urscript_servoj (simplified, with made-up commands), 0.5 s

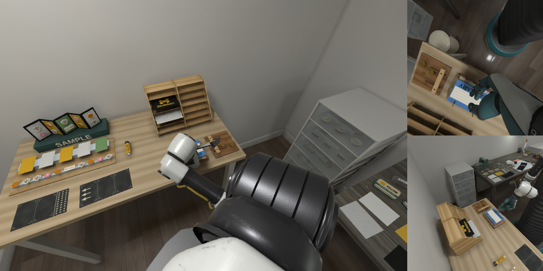R joints -10 16 126 -6 -104 -136, 330 -398 120, 60 -64 -49, -42 26 -87, 13, tips 15 33 124, 24 61 126, 6 61 125, -10 40 61, -22 40 56. Torso joints 459. Base. Head -55 48. Camera 33 -67 710, 39 -55 -74, -82 -58 0
servoj([-0.1717, 0.2850, 2.1948, -0.0973, -1.8092, -2.3665])
rq_move(222)
set_thumb([0.015, 0.033, 0.124])
set_index([0.024, 0.061, 0.126])
set_middle([0.006, 0.061, 0.125])
set_ring([-0.010, 0.040, 0.061])
set_little([-0.022, 0.040, 0.056])
set_torso([0.459])
set_base([0.000, 0.000, 0.0000])
set_head([-0.9556, 0.8358])

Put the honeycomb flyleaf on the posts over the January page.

servoj([0.0494, 0.4178, 1.8911, 0.0941, -1.5969, -2.3319])
set_index([0.024, 0.062, 0.125])
set_ring([-0.010, 0.040, 0.064])
set_little([-0.021, 0.040, 0.060])
